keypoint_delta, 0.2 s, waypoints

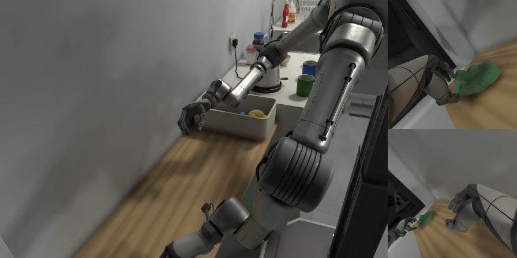R -43 607 949, -4 40 -91, -100 0 4, 28, tips 15 29 134, 25 73 136, 6 72 135, -11 73 131. L -112 752 460, -42 86 -27, 73 50 46, 43, tips 14 -21 134, 25 -80 135, 7 -81 135, -11 -81 131. Camera 818, -3 54 84, 100 6 0

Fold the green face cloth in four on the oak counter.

R500500500504500500495500500t500500500 L500512502500501499500501498t500500500i500500501m500499500r500500500
